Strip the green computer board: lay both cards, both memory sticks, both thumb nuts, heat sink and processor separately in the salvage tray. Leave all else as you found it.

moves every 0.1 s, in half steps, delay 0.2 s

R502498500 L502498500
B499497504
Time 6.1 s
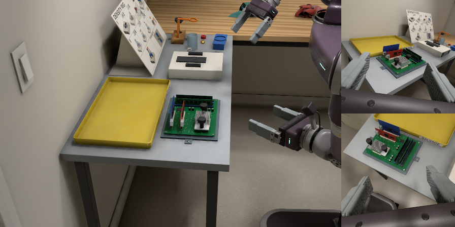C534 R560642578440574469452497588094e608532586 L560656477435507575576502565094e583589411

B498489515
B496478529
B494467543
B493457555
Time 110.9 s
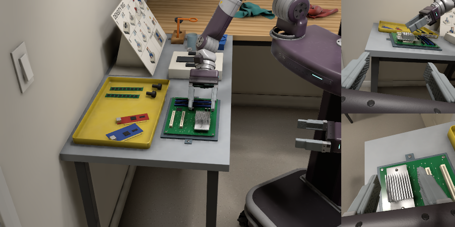C534 R523686531489563423401500514064e569595594 L592687499406507532532502595094e645619454

hold
R503512503498498500500
R502526500
R502530500
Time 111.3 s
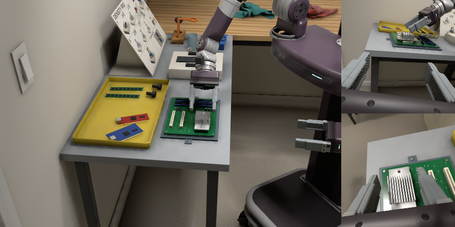C534 R524688531490563423401500513064e568596594 L592687499406507532532502595094e645619454

R501526502
R501516502
R501510502
hold
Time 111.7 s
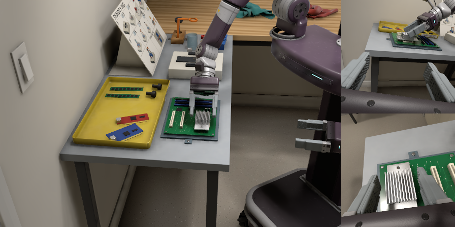C534 R524693531490563423401500513064e566600593 L592687499406507532532502595094e645619454

hold
hold
R501498502500500500460
R501498502500500500460
R501498502500500500460
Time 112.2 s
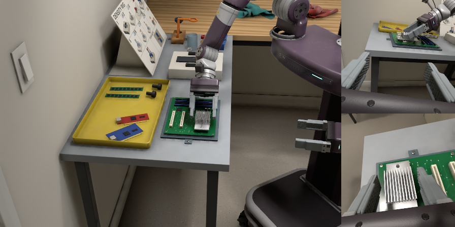C534 R524693531490563423401500513059e566601593 L592687499406507532532502595094e645619454

R501498502500500500490
R501498502500500500490
R501498502500500500490
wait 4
R500496502
R500490502
R501482502
R497478503
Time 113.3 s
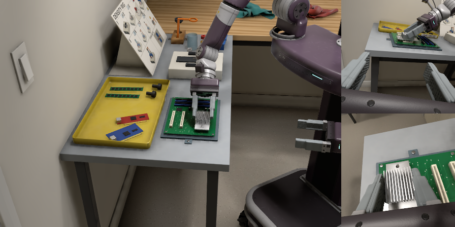C534 R524693531490563423401500513047e567600593 L592687499406507532532502595094e646619454

R474474512500508500500
R446472522500518500500
R417478532500530500500
R396486539500540502500
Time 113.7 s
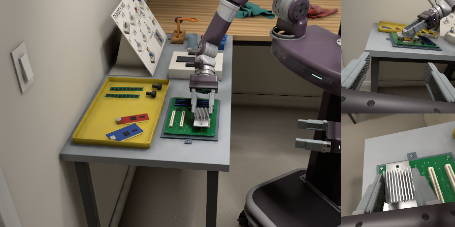C534 R518688533486563424402500519047e566597595 L592687499406507532532502595094e645619454

R387492543500544502500
R387496545500546500500
R385498545500546500500
R387500545500546502500
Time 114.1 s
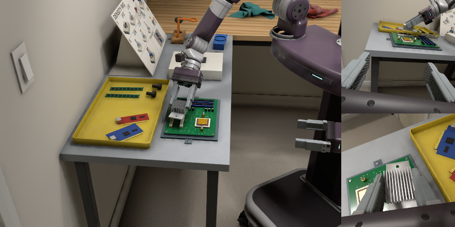C534 R498687540467563430410500543047e561599597 L592687499406507532532502595094e645619454

R388500548500546502500
R388502548500546502500
R388504548501546502500
R388506548501546502500
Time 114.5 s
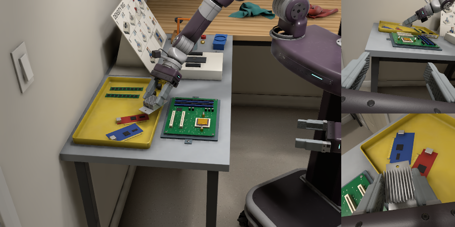C534 R474687549447563443428501569047e553605597 L592687499406507532532502595094e646619454

R392506547500546502500
R401508545500542502500
R421510537500532502500
R445510526501520502500
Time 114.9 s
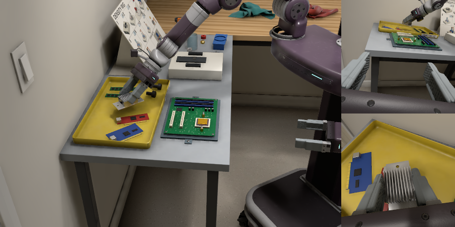C534 R449690560431563466456501590047e544612595 L592687499406507532532502595094e646619454

R470506514
R491500504500504500500
hold
hold
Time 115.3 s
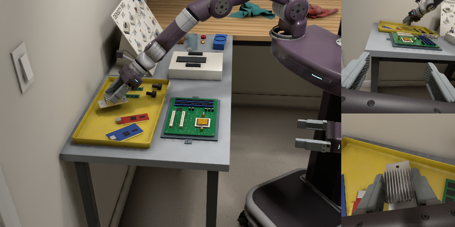C534 R441692564427563472465500593047e539616594 L592687499406507532532502595094e646619454

R503512505
R502526509
R503528507500500502500
R503522505
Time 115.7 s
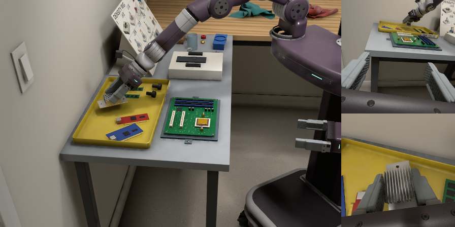C534 R441694564428563472465500594047e539619595 L592687499406507532532502595094e646619454

R503514503
R501510502500500500515
hold
R501502502
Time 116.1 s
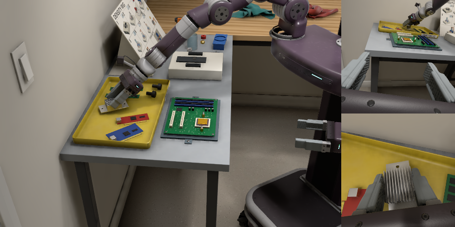C534 R441698565427563472465500594048e540623595 L592687499406507532532502595094e646619454

hold
hold
hold
R509476498500498500500
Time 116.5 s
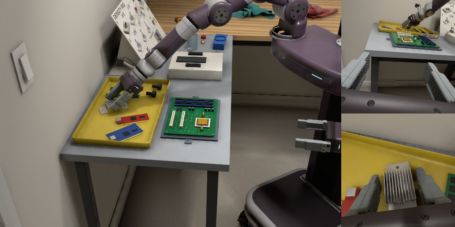C534 R441699565427563472465500594062e539624595 L592687499406507532532502595094e646619454

R520456494500494500500
R552452481500482500500
R582464466500468500486
R600474458500460500500
R605482457500458498500
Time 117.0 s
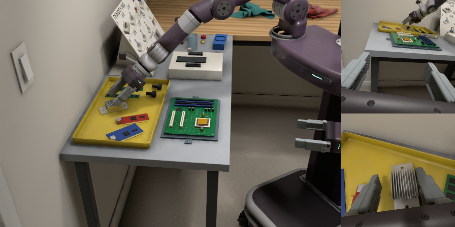C534 R451691561431562464454500589048e546614596 L592687499406507532532502595094e646619454

R607490457500458498500
R607492455500456498500
R611496456499456498500
R610496458499456498500
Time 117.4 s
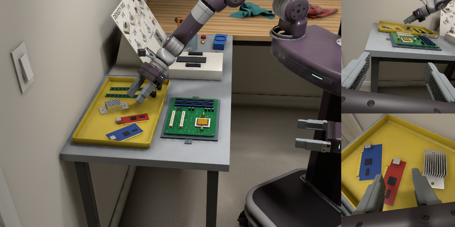C534 R469688553442563448433499574048e555605597 L592687499406507532532502595094e646619454

R610498458500456500500
R610500458500456500500
R610502458499456498500
R610504460499458498500
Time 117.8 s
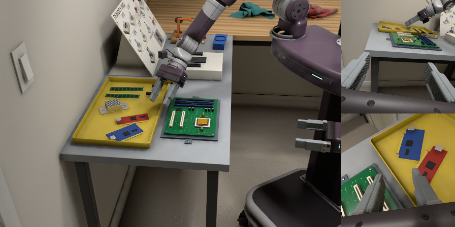C534 R492687543460563433414499551048e562600597 L592687499406507532532502595094e645619454

R608506462500458498500
R600508466500460498500
R580510474499470498500
R556510482498482500500
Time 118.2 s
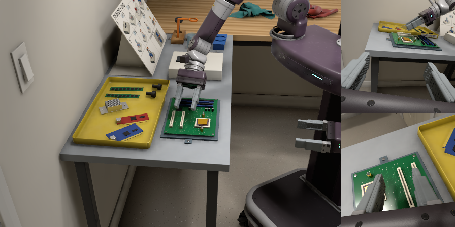C534 R516689534483563424402499521048e566598595 L592687499406507532532502595094e645619454

R533506491
hold
hold
hold
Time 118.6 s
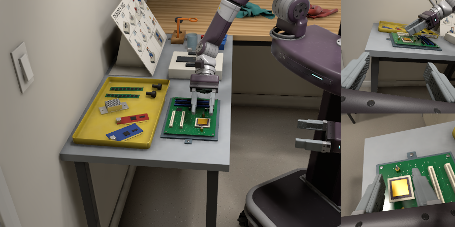C534 R524690531489563423401499513048e568599594 L592687499406507532532502595094e645619454

R500514502e489508495
R500526502500500498500
R500528502
R501522502
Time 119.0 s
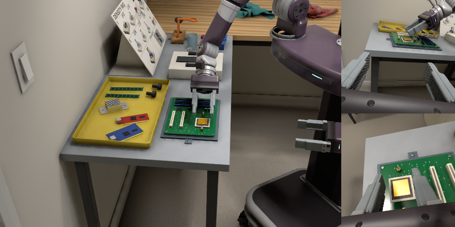C534 R524693531490563423401500513048e566600593 L592687499406507532532502595094e645619454

R501514502
R501508502
R501504502
hold
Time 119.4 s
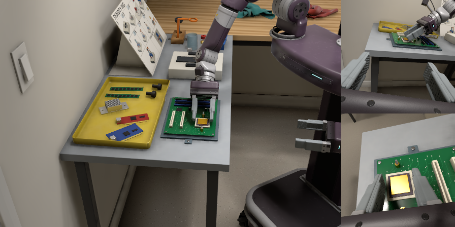C534 R524697531490563423401501513048e565603593 L592687499406507532532502595094e646619454

hold
R501500502500500500460
R501500502500500500460
R501500502500500500460
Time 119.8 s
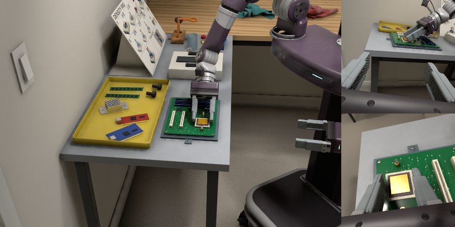C534 R524697531490563423401500513043e565603593 L592687499406507532532502595094e645619454

R502500500500500500490
R502502500500500500490
R502502500500500500490
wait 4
R502496500
R497490503
R476478515500510500500
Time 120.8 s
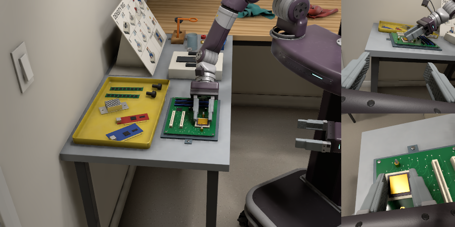C534 R524697531490563423401500513039e565603593 L592687499406507532532502595094e645619454

R451468534500524500500
R425472550500540500500
R401480561500554500500
R392488567500560500500e491496514 Le500500502
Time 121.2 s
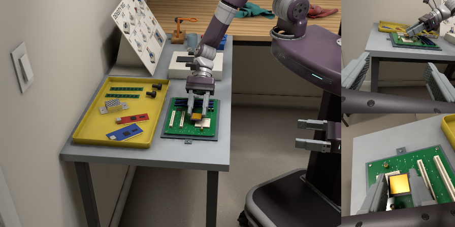C534 R514692537478563425404500529039e565600596 L592687499406507532532502595094e646619454

R389492571500560500500e487502511
R390498573502560500500e488510507
R392500575501562502500
R397502572501562502500
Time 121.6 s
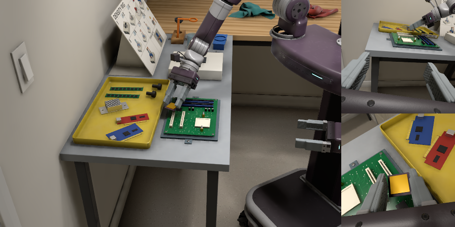C534 R491691551450563441424501565039e562601599 L592687499406507532532502595094e646619454

R402504569501558502500
R423510558500544500500
R447512541500528500500
R472506522
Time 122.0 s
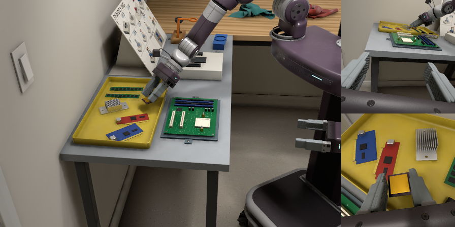C534 R472693565432563464454501589039e560608599 L592687499406507532532502595094e646619454

hold
R499496504500502502500
hold
hold
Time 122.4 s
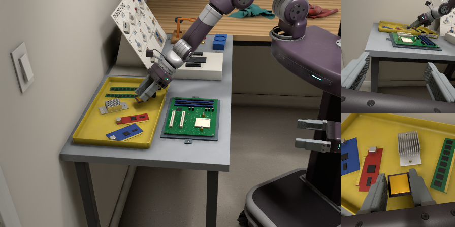C534 R468694568429563468460500591039e559611599 L592687499406507532532502595094e646619454

R500514500
R500528500502500500500
R502530500
R501524502
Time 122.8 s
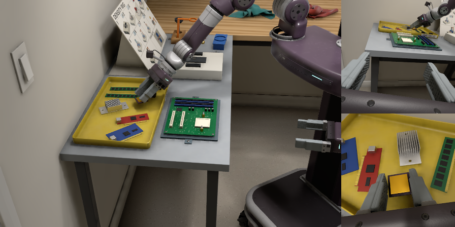C534 R468698568429563469460500591039e559613599 L592687499406507532532502595094e646619454

R501516502
R501510502498500500510
R502504500
R502500500500500500500
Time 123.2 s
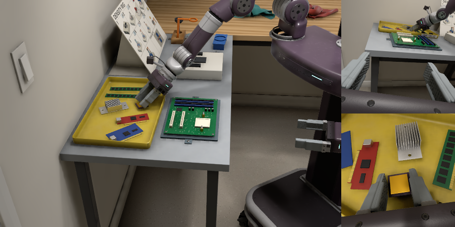C534 R468701568429563468460500591049e558617599 L592687499406507532532502595094e646619454

hold
R501498502
hold
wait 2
R507476504
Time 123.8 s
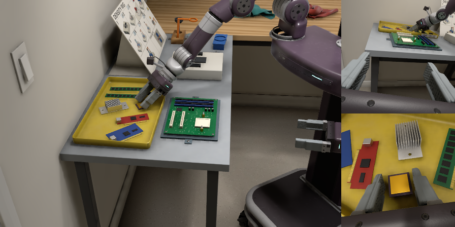C534 R468701568429563469460500591049e558617599 L592687499406507532532502595094e646619454

R515450508500500500540
R528424513500500500540
R543412520500500500531
R554414525
R556424525
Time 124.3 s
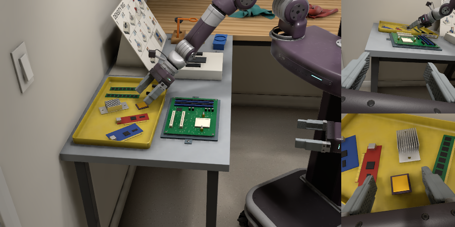C534 R472690569429563469460500591094e565605601 L592687499406507532532502595094e646619454

R548440522
R535458516
R520478511
hold
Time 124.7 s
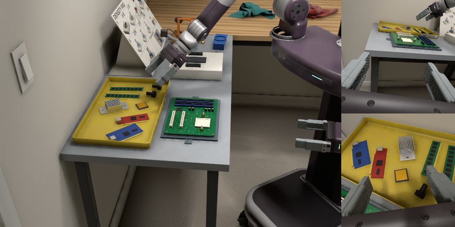C534 R483675574429563469460500592094e575593604 L592687499406507532532502595094e645619454

hold
hold
hold
hold
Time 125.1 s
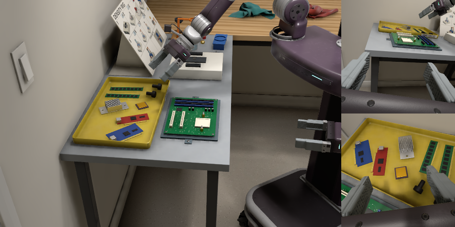C534 R484674575429563469460500591094e576591605 L592687499406507532532502595094e645619454

hold
hold
hold
hold
